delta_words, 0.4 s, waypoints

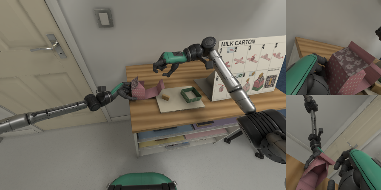R 79 307 409, -47 88 2, -88 -47 -8, 14, tips 18 26 106, 17 68 108, 6 43 74, -10 40 66, -22 40 59. L -40 421 397, 91 40 5, -2 16 -99, 45, tips 15 -7 124, 15 -91 126, 7 -43 70, -10 -41 62, -21 -40 56. Base. Head -2 41. Camera 450, 0 74 67, 100 0 0

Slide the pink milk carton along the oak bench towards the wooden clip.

R right 1 up 1 near 1 tipaway 0 open 1t500500500i500500500m500500500r500500499l500500500 L near 1 tipaway 0 close 1t500499500i500500500m500500501r500500500l500500500 B408493500 E499500
